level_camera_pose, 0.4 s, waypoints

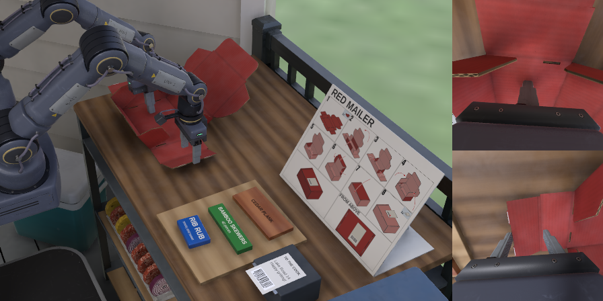R -95 1136 1427, -3 100 6, -47 -7 88, 65. L -234 1167 1683, 9 99 -15, 88 -1 48, 0. Base. Camera 2043, 0 62 78, 100 -1 0
R476784607497600506453493588065 L442792671509599485588499548000 B500500500

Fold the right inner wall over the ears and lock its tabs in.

R473778613492599515452483586064 L441796670508598485588500547000
